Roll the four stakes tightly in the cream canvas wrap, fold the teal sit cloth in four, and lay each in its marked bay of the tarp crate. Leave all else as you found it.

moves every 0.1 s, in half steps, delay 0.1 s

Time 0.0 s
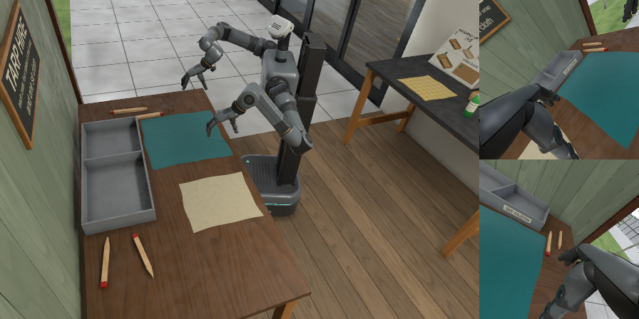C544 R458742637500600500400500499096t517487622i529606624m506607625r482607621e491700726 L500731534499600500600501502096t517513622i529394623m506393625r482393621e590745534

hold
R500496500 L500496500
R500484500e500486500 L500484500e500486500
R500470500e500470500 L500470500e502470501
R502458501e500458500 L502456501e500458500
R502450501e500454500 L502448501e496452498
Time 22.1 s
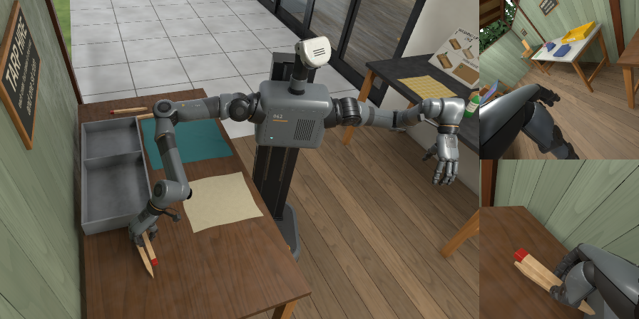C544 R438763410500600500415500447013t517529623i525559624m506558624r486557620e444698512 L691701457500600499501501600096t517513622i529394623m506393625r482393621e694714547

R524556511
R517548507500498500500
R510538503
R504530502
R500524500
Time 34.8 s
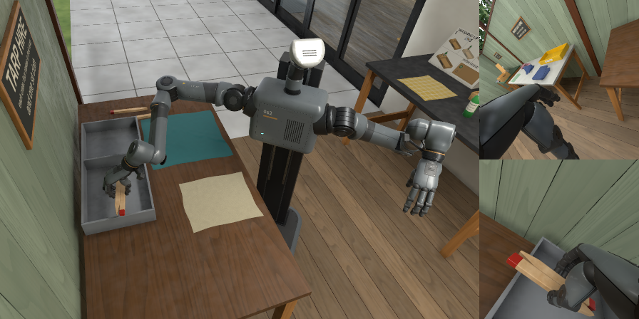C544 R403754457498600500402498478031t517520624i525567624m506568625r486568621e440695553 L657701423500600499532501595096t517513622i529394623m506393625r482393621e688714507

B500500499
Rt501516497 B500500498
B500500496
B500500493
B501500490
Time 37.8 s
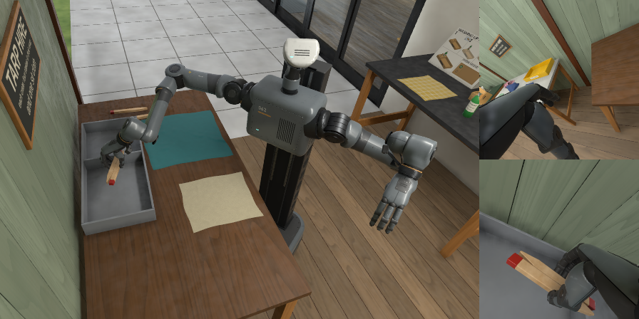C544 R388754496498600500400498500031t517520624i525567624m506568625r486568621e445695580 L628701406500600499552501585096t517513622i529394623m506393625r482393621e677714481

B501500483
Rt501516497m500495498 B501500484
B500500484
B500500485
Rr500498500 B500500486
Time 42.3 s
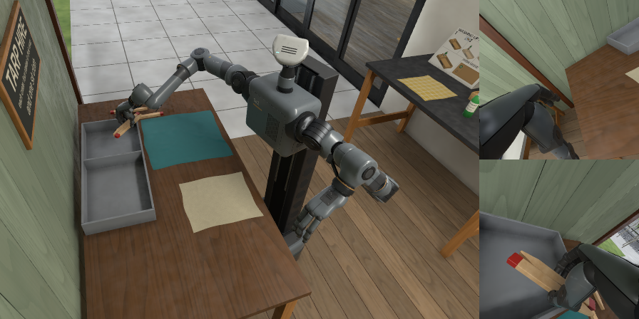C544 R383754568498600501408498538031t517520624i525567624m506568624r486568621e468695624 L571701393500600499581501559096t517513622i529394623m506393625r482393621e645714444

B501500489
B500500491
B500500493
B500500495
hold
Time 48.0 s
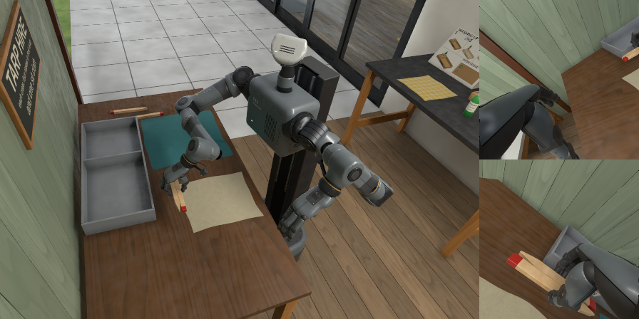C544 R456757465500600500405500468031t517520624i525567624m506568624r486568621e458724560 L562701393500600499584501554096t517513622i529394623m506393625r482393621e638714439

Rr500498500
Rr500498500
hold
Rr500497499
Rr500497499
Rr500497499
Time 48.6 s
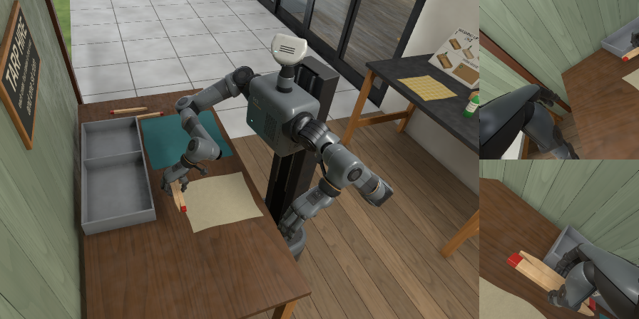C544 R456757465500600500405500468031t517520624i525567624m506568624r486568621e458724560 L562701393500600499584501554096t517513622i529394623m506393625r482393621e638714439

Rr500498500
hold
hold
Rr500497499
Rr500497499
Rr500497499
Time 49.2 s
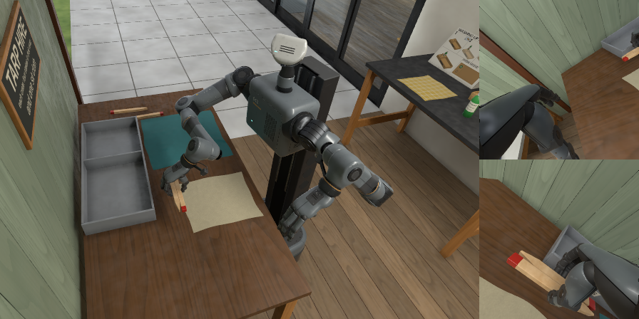C544 R456757465500600500405500468031t517520624i525567624m506568624r486568621e458724560 L562701393500600499584501554096t517513622i529394623m506393625r482393621e638714439

Rr500498499
hold
hold
Rr500498500
Rm500496499
Rr500498500
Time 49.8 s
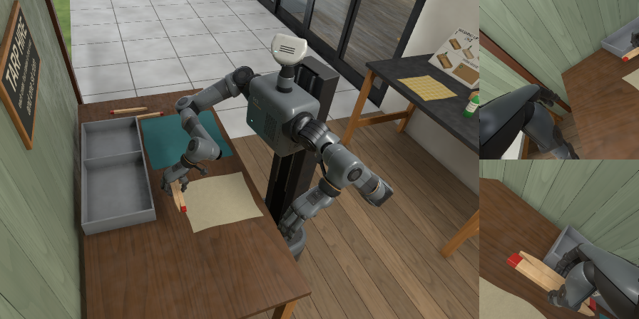C544 R456757465500600500405500468031t517520624i525567624m506568624r486568621e458724560 L562701393500600499584501554096t517513622i529394623m506393625r482393621e638714439

hold
Ri500492498r500497499
Rr500497499
Rr500497499
Ri500492498r500498499
hold
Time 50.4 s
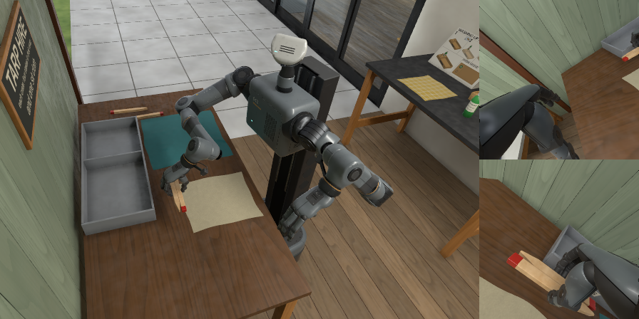C544 R456757465500600500405500468031t517520624i525567624m506568624r486568621e458724560 L562701393500600499584501554096t517513622i529394623m506393625r482393621e638714439

Rr500498500
Ri500492498r500498500
Ri500492498r500498500
Ri500492498r500497499
Ri500492498r500497499
Rr500497499
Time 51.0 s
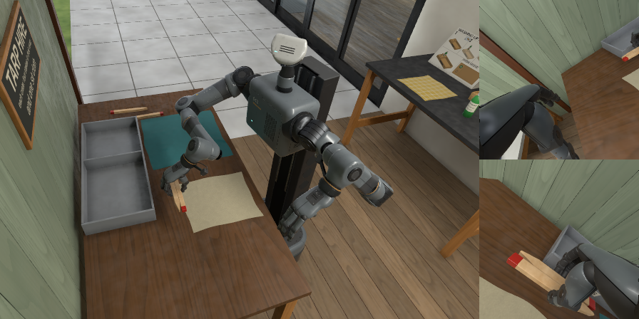C544 R456757465500600500405500468031t517520624i525567624m506568624r485568621e458724560 L562701393500600499584501554096t517513622i529394623m506393625r482393621e638714439

Rt502516496r500498500
Rr500498500
hold
Rr500497499
Rt501516497i500491498r500497499
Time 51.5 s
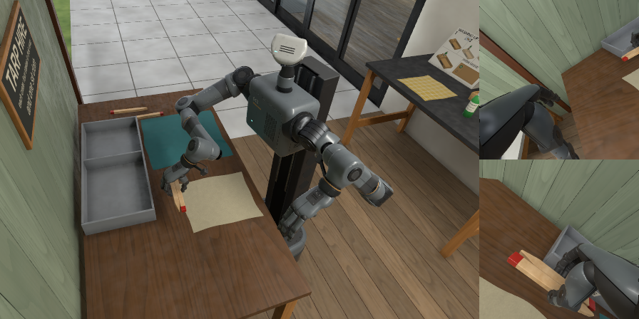C544 R456757465500600500405500468031t518520623i525568624m506568624r486568621e458724560 L562701393500600499584501554096t517513622i529394623m506393625r482393621e638714439

Ri500491498r500497499
Ri500491498r500498499
Ri500491498
Rt500516497i500491498r500498500
Ri500491498r500499500
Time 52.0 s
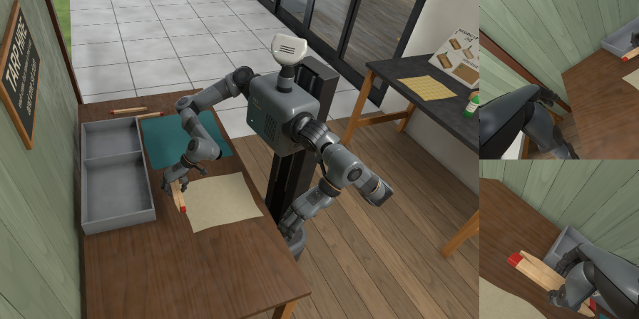C544 R456757465500600500405500468031t518520623i525568625m506568624r486568621e458724560 L562701393500600499584501554096t517513622i529394623m506393625r482393621e638714439

Ri500491498
Rr500497499
Rt501516497r500497499
Rr500498499
Ri500492498
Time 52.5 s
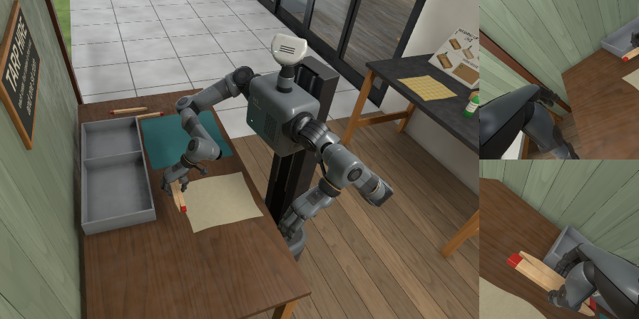C544 R456757465500600500405500468031t517520623i525567625m506568624r485569621e458724560 L562701393500600499584501554096t517513622i529394623m506393625r482393621e638714439

hold
Rr500499500
hold
hold
Rr500498500
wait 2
Rr500497499
Rr500497499
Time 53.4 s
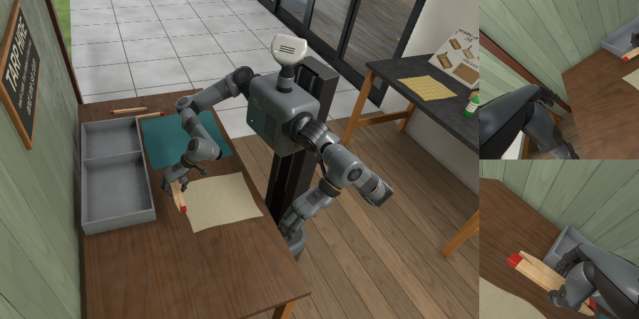C544 R456757465500600500405500468031t517520623i525568625m506568624r485569621e458724560 L562701393500600499584501554096t517513622i529394623m506393625r482393621e638714439

Rr500497499
Ri500491498r500498500
Ri500491498r500498500
Rr500498500
Rr500497499
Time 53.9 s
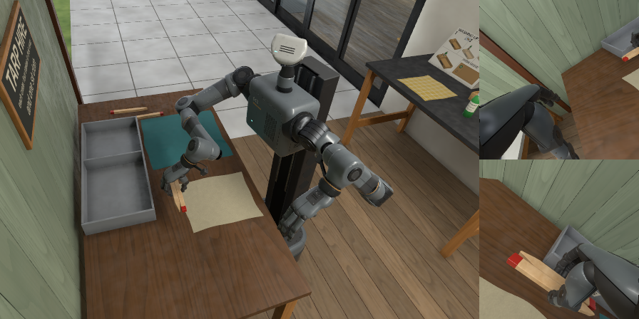C544 R456757465500600500405500468031t517520623i525567625m506568624r485569621e458724560 L562701393500600499584501554096t517513622i529394623m506393625r482393621e638714439

Rt502516497r500497499
Rr500497499
Ri500491498r500498499
Rt501516497i500491498
Ri500491498r499498500
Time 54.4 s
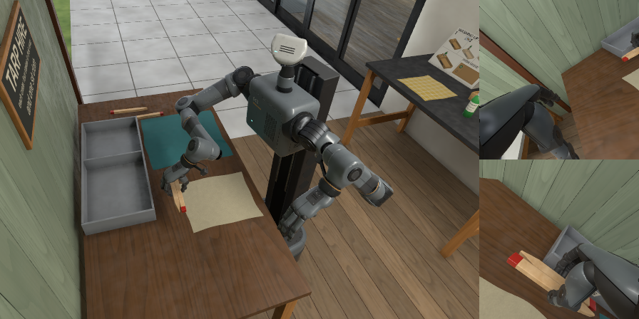C544 R456757465500600500405500468031t517520624i525568625m506568624r486568621e458724560 L562701393500600499584501554096t517513622i529394623m506393625r482393621e638714439

Ri500491498r499499500
Ri500491498
Ri500491498r500498500
Ri500491498
R500508500r500498499
R499522497499500502500r500497499
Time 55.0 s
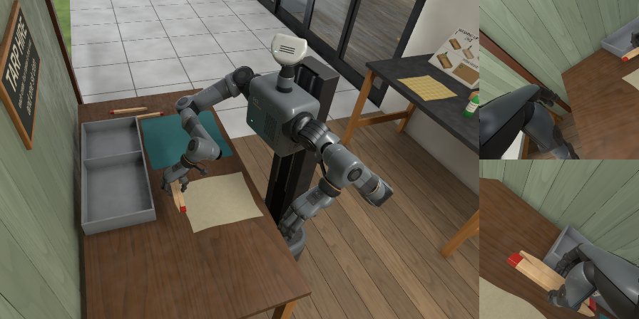C544 R456757465500600500405500468031t517520624i525568625m506568624r485569621e458724560 L562701393500600499584501554096t517513622i529394623m506393625r482393621e638714439

R499542497t500516497r500498499
R498564495r500498500
R498570495499502502500r500498500
R500560496r500498500e510516499
R501548498r500497499e504508500
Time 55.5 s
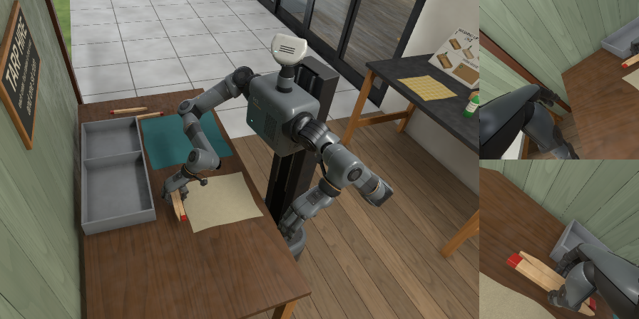C544 R456771464499600500405499468031t517520624i525567625m506568625r485569621e461728561 L562701393500600499584501554096t517513622i529394623m506393625r482393621e638714439

R500536500t501516497r500497499
R500528500r500497499
R500518500r500498500
R500510500r500498500
Rr500498499
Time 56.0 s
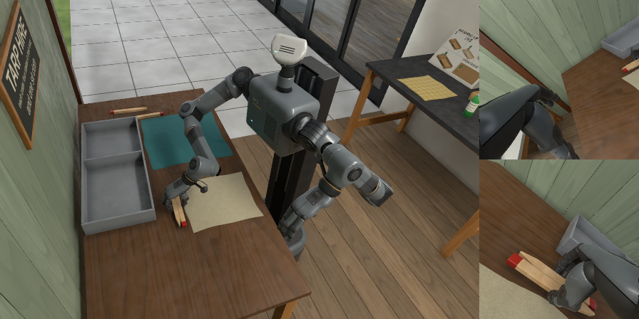C544 R456779464499600499405499468031t517520624i525567625m506568625r485569621e462730561 L562701393500600499584501554096t517513622i529394623m506393625r482393621e638714439

Rr500497499
Rr500497499
Rr499498500
Rr499498500
Rr499498500
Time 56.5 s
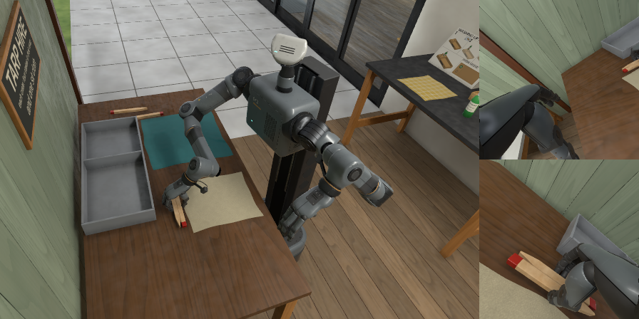C544 R456779464499600499405499468031t517520624i525567625m506568625r485569621e462731561 L562701393500600499584501554096t517513622i529394623m506393625r482393621e638714439

Rr500497499
Rt502516497r500497499
Rr500497499
Rr499498500
Rt501516497r499498500
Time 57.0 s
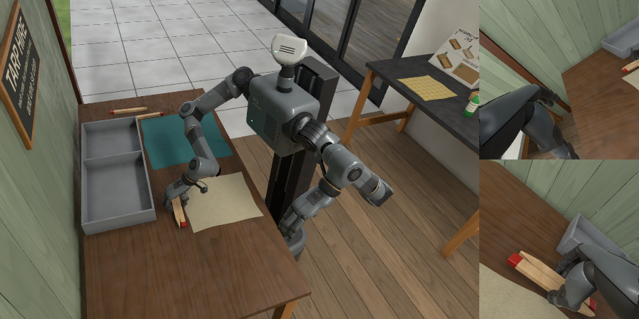C544 R456779464499600499405499468031t517520624i525568625m506568624r486568621e462731561 L562701393500600499584501554096t517513622i529394623m506393625r482393621e638714439

Rr499498500
Rr500497499
Rr500497499
Rr500498499
Rr499498500
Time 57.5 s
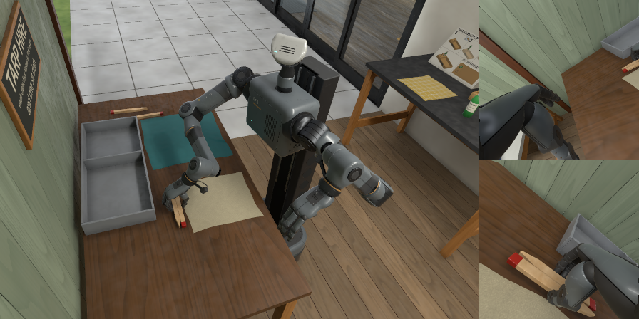C544 R456779464499600499405499468031t517520624i525568625m506568624r486568621e462731561 L562701393500600499584501554096t517513622i529394623m506393625r482393621e638714439

Rr499498500
Rr499498500
Rr500497499
Rr500497499
Rr500498499
Rt500516497r499498500
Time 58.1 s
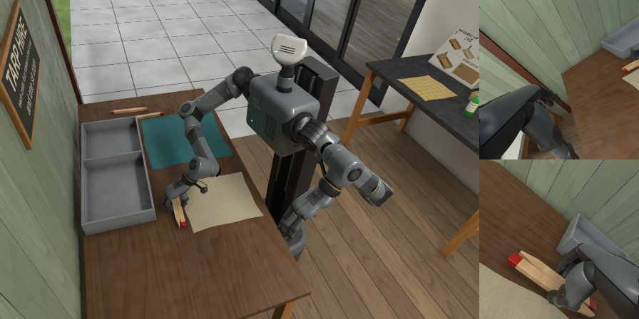C544 R456779464499600499405499468031t517520624i525568625m506568624r486568621e462731561 L562701393500600499584501554096t517513622i529394623m506393625r482393621e638714439

Rr499498500
Rr499498500
Rr500497499
Rt501516497r500497499
Rr500497499
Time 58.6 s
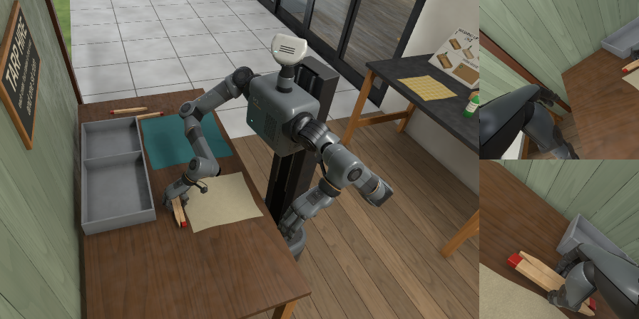C544 R456779464499600499405499468031t517520624i525567625m506568625r486568621e462731561 L562701393500600499584501554096t517513622i529394623m506393625r482393621e638714439

Rr499498499
Rr499498500
Rt501512498i500493498m500497499r500498500
R500498500t500504500i500498500m500499500r500499500
R502496501t500499500i500501500m500501500r500500499
R502494501t500499500i500502500r500501500
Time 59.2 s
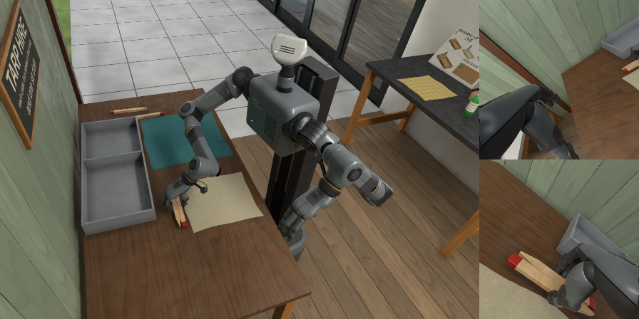C544 R456779464499600499405499468033t517519624i525568625m506569625r485569621e462731561 L562701393500600499584501554096t517513622i529394623m506393625r482393621e638714439

R501490503t500499500i500502500m500502500r500502500
R501474503t500498500i500502500m500503500r500503500
R500456509500502500500t500495500i501507500m500507500r499507500
R491446525500508500500t500491500i501512500m500511500r499512500
R481444547500514500500t500489500i501514500m500513500r499514500
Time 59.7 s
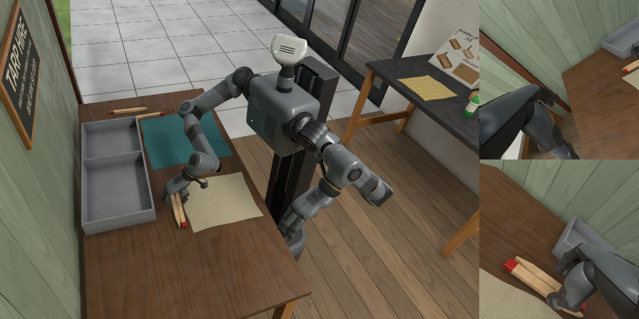C544 R456772465499600499405499470043t517515624i526574625m506575625r485574621e461729561 L562701393500600499584501554096t517513622i529394623m506393625r482393621e638714439

R468460574501520498500t500494500e484488553
R459476596501526498500e488492571
R454488607502530501500r500501500e496498582
R452494613502532501500e500496587
R451494614501532498500e505492590
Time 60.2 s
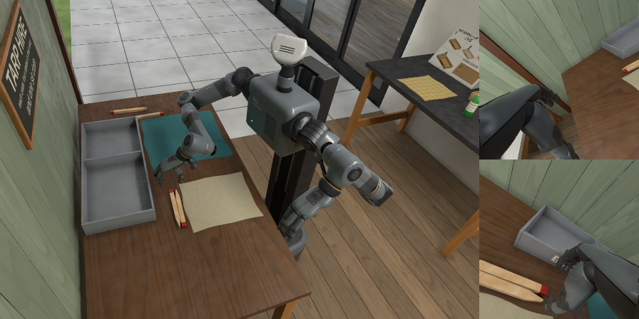C544 R446764488499600499400499492062t516507624i527586625m506586625r484586621e458727577 L562701393499600499584501554096t517513622i529394623m506393625r482393621e638714439

R451494614501532498500e510488590
R450496616500534500500e515482588
R451496614500534500500e519478586
R451494614503532499500e523472583
R451494614503532499500e526468581
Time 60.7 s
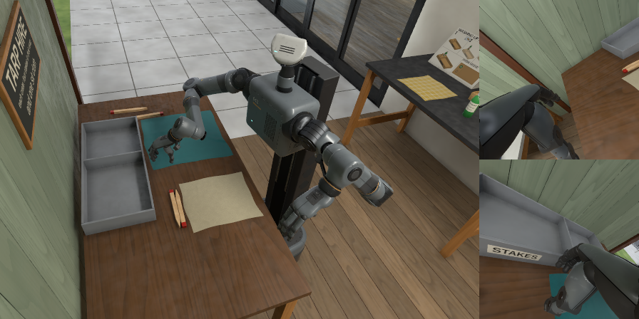C544 R433762520499600499402499522062t516507624i527586625m506586625r484586621e462723602 L562701393499600499584501554096t517513622i529394623m506393625r482393621e638714439

R451494614500532500500e528460577
R452494615500532500500
R452494615502534501500
R451494614502534501500
R450494616501532498500e533444552
